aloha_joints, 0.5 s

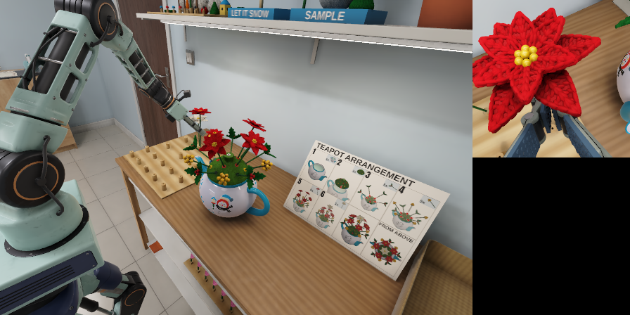R joints -32 40 14 97 -71 46 104, 589 294 220, 62 -20 -76, -19 -98 11, 2. Torso joints 386. Base. Camera 136 -513 666, 54 65 -53, 78 -62 4
[-0.564, 0.693, 0.237, 1.695, -1.245, 0.800, 1.809, 0.02, 0.386, 0.000, 0.000, 0.000]

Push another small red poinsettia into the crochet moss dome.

[-0.123, 0.443, 0.492, 1.717, -0.903, 0.740, 0.725, 0.00, 0.386, 0.000, 0.000, 0.000]
